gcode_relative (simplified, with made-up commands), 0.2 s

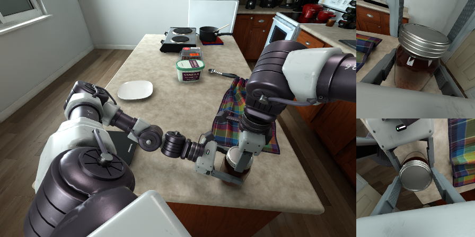R 431 163 1035, 0 0 -100, 85 53 0, 72. L 438 152 979, 53 -83 -17, -85 -53 0, 82. Camera 108 67 1454, 48 56 -68, 76 -65 0

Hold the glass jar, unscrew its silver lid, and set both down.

T1 G91 G1 X0.0 Y-0.1 Z4.2 A0.0 B0.0 C19.4 S63.4
T2 G91 G1 X0.0 Y0.0 Z0.0 A0.0 B0.0 C0.0 S72.5
